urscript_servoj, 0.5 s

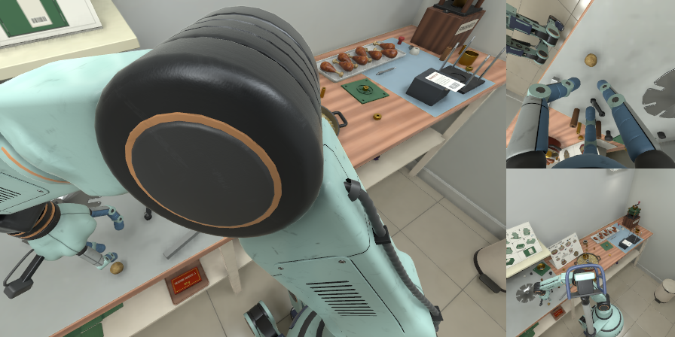R joints -48 21 91 -16 67 43, 345 340 85, 2 -14 -99, 98 21 -1, 44, tips 0 -27 147, 13 14 156, -39 22 147. Torso joints 176. Base. Head -32 52. Camera 43 170 559, 52 -33 -79, -53 -85 0
servoj([-0.8360, 0.3689, 1.5870, -0.2725, 1.1630, 0.7421])
rq_move(176)
set_thumb([0.000, -0.027, 0.147])
set_index([0.013, 0.014, 0.156])
set_middle([-0.039, 0.022, 0.147])
set_torso([0.176])
set_base([0.000, 0.000, 0.0000])
set_head([-0.5578, 0.9065])

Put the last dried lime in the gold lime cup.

servoj([-0.8398, 0.3618, 1.5808, -0.2754, 1.1746, 0.7442])
set_index([0.012, 0.013, 0.156])
set_middle([-0.039, 0.023, 0.147])
set_torso([0.163])
